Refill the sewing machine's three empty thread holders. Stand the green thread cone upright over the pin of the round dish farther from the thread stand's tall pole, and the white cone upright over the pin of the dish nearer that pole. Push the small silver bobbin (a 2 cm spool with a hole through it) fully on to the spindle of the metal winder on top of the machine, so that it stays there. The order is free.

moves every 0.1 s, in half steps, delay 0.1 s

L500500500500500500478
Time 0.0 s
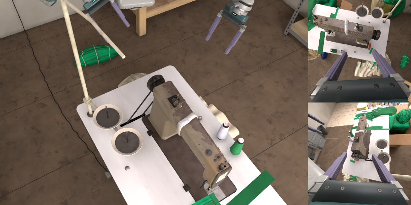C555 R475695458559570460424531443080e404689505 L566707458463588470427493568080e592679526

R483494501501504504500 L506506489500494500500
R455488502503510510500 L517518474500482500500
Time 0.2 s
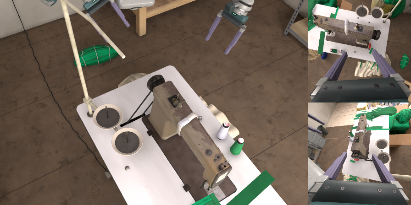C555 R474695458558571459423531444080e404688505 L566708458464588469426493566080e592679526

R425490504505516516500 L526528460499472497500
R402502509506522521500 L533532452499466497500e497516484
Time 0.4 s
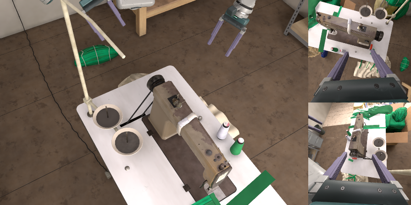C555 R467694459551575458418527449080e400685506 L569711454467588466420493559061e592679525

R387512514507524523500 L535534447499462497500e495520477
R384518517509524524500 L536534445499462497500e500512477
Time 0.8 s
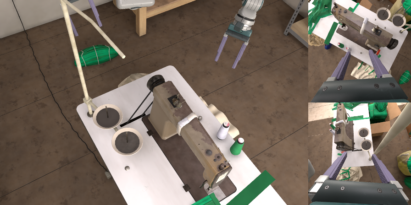C555 R443697462530584455407515466080e390679519 L576718442479589459407494535058e592681520

R385536509513522524500 L537536447498462495500
R392544501514522522500 L537534447497462497500
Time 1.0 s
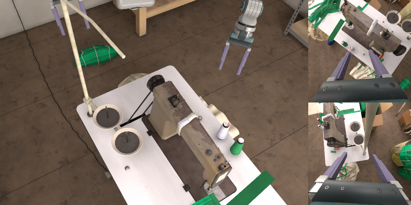C555 R430700463519588457404509474080e387676526 L580722436486589456403495522058e593681517

R412544493513518519500 L539534448499460497500
R436538491510514514500 L539534448499460496500
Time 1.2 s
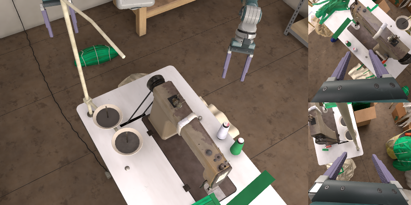C555 R420705463511591460402503481080e386674529 L584726431493589454400496508058e593681513

R462526493508508509500 L537536447499462496500
R484512497 L535536448501462498500
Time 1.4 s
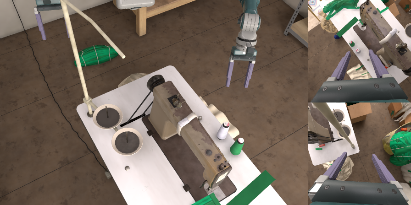C555 R416708462506593463401501485080e386674529 L588730425501589454400497494058e593680508

L536534449501462498500
L538534450499462497500
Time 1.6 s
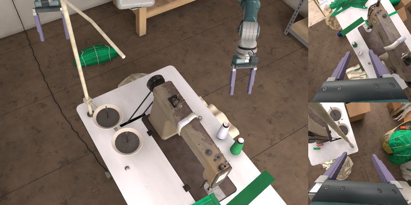C555 R415709462506593463401500485080e386674529 L591734420507589456402498480058e593679502

L538536452499462497500
L538536452499462497500
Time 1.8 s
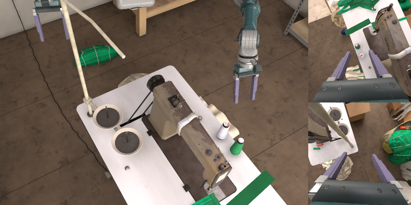C555 R415709462506593463401500485080e386674529 L595738415514589457406499467058e591680496

L529534457501468498500
L519530469501476498500
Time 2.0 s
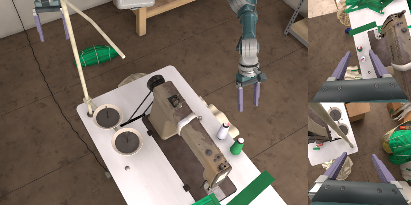C555 R415709462506593463401500485080e386674529 L599742410520589459411499455058e587683490

L511520480501486498500
L505510491499494497500
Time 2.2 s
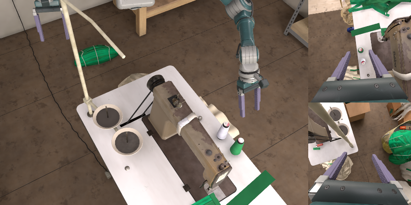C555 R415709462506593463401500485080e386674529 L600744408522589461413500450058e584685486

hold
hold
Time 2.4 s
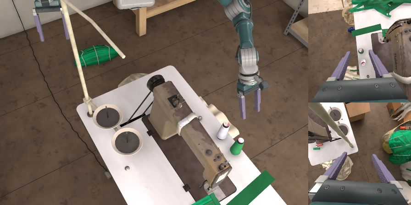C555 R415709462506593463401500485080e386674529 L601744408523589461414500450058e584685486

hold
R500504500 L500502500
R500512500e503516499 L500512500e501510498
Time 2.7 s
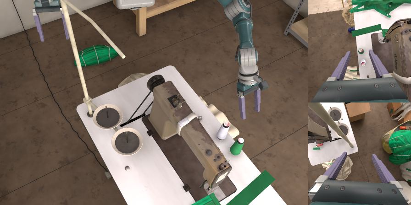C555 R415709462506593463401500485080e386675529 L600744407523589461414500450058e584685486

R500524500e501530498 L500526500e501524498
R500536500e501538498 L500536500e501536498
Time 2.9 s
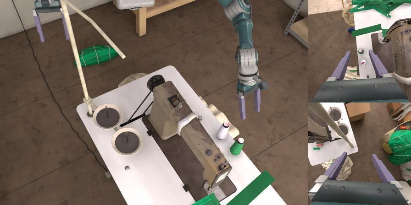C555 R415710462506593463401500485080e387678529 L600746407523589461414500450058e584688486

R500546500e499540502 L500546500e498542499
R500550500e501542504 L500550500e496544499
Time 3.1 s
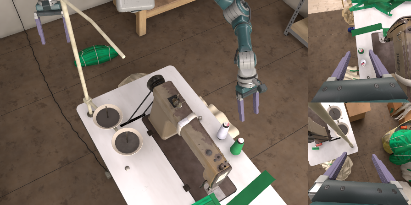C555 R415715462506593463401500485080e387682529 L600751407523589461414500450058e584692486

R500546500e501540504 L500546500e498540499
R500538500e500538500 L500536500e501536498
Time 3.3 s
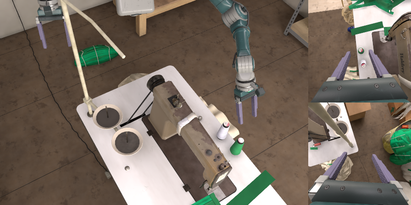C555 R415720462506593463401500485080e387686529 L600756408523589461414500450058e583697486

R500538500e500538500 L500536500e500538500
R500538500e500538500 L500538500e500540500
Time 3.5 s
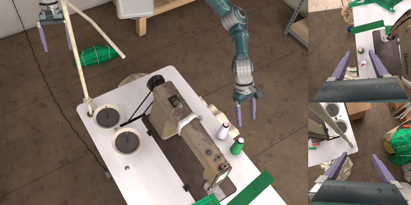C555 R415724462506593463401500485080e387690529 L601760407523589461414500450058e584701486

R500540500e500538500 L500540500e501540498
R500538500e500540500 L500538500e501538498
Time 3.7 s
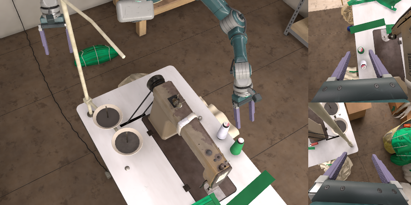C555 R415729462506593463401500485080e387695529 L601764407523589461414500450058e584705486

R500534500e500538500 L500536500e501536498
R500538500e500538500 L500538500e500538500
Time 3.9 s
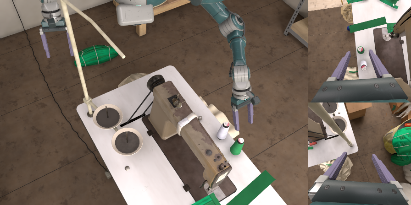C555 R415733462506593463401500485080e387699529 L601768407523589461414500450058e584709486

R500540500e499538502 L500540500e500540500
R499540502e500540500 L500540500e500540500
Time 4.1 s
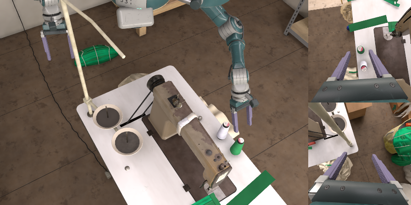C555 R415737462506593463401500485080e387703529 L601773407523589461414500450058e584713486

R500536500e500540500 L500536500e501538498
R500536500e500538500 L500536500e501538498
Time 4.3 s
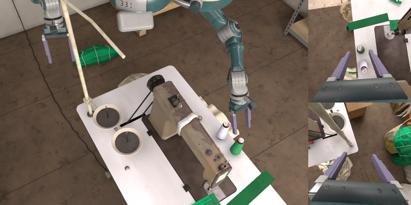C555 R415741462506593463401500485080e387707529 L601777407523589461414500450058e584717486

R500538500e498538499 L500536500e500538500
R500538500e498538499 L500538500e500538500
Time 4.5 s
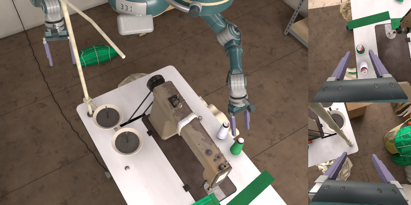C555 R415745462506593463401500485080e387711529 L601781407523589461414500450058e584722486

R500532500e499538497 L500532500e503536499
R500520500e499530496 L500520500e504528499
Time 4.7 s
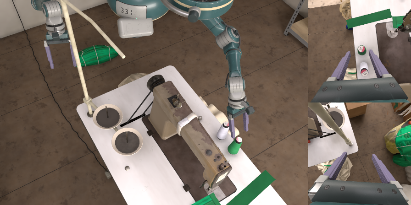C555 R415749462506593463401500485080e387715529 L601785407523589461414500450058e584725486

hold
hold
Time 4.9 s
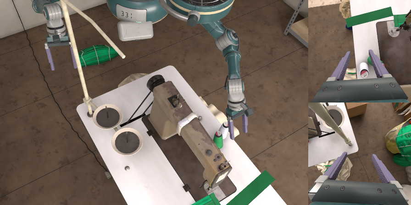C555 R415751462506593463401500485080e387717528 L600786407523589461414500449058e584727486

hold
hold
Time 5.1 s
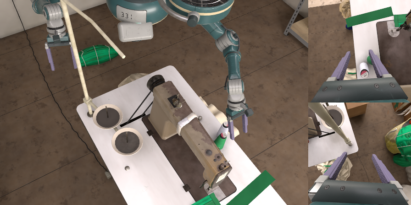C555 R415750462506593463401500485080e387717528 L601786407523589461414500449058e584727486

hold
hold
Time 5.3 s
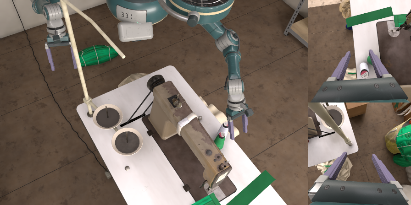C555 R415751462506593463401500485080e387717528 L600786407523589461414500450058e584727486

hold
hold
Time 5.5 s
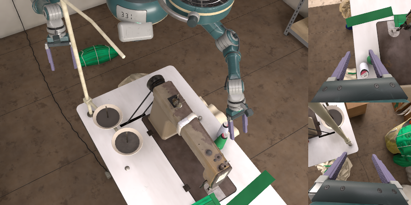C555 R415751462506593463401500485080e387717528 L600786407523589461414500450058e584727486

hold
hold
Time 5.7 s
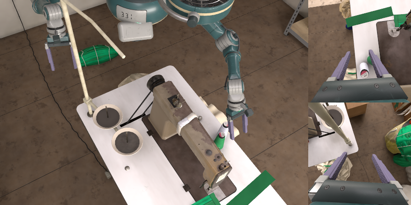C555 R415751462506593463401500485080e387717528 L600786407523589461414500450058e584727486

L495492502502510501500
L490484505503522503500
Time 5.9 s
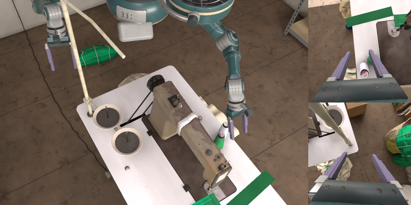C555 R415751462506593463401500485080e387717528 L600786407523589461413500450058e585727487

L485480506503530503500
L481482506504534501500
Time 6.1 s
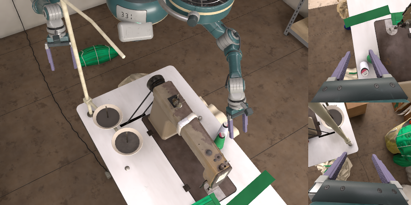C555 R415751462506593463401500485080e387717528 L599784408518590460409500459058e587725488

L476488509506536502500
L471496509508536503500
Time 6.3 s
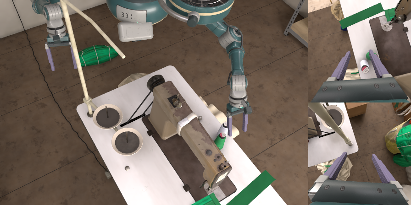C555 R415751462506593463401500485080e387717528 L597782409513590459404500471058e588723489

L470498509506536502500
L469500511506536502500
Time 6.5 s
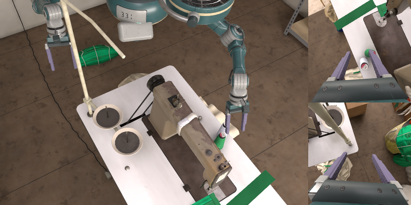C555 R415751462506593463401500485080e387717528 L594782410507591460401500484058e589722489

L471502511506536502500
L471504511506536500500
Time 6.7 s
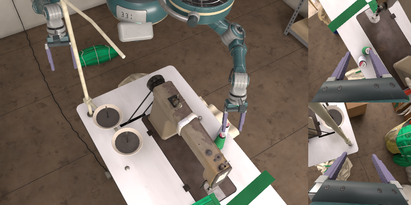C555 R415751462506593463401500485080e387717528 L591782411501592461400500497058e589721490

L471506509506536500500
L474506508506534500500
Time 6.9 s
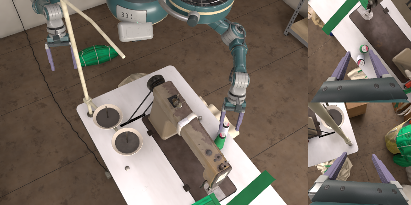C555 R415751462506593463401500485080e387717528 L587782412496593464401500511058e589721489

L480510504504528499500
L485514501502520501500
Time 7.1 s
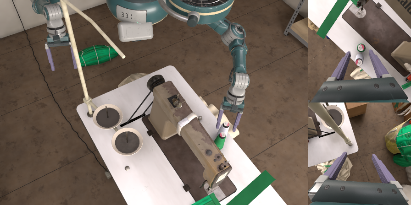C555 R415751462506593463401500485080e387717528 L585783413492594466403500523058e589721488

L492510499502510501500
L498504499
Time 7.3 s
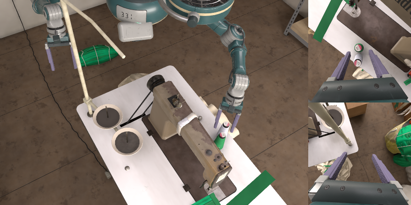C555 R415751462506593463401500485080e387717528 L583784413490594467404500529058e588722488

hold
hold
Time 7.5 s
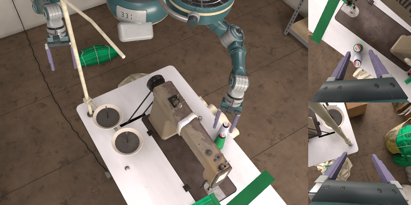C555 R415751462506593463401500485080e387717528 L583785413490594468404500530058e588722487

L505518491498500499500
L508534484
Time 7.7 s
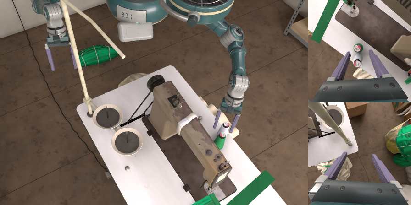C555 R415751462506593463401500485080e387717528 L584785413490594468404500530058e587723487

L502544482
L499546483498500499462
